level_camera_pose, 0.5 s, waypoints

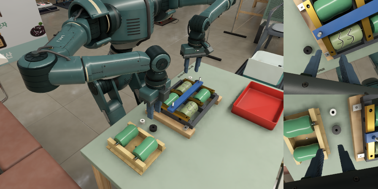R 41 473 495, 0 100 0, 65 0 76, 32. L 225 470 772, 0 100 1, -98 1 -19, 40. Base. Camera 600, 0 62 78, 100 1 0
R510618374500600500565500576032 L556618443500600501402501481040 B500500500

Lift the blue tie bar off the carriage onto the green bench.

R511618372499600500565501576032 L549624418500600500416500554040
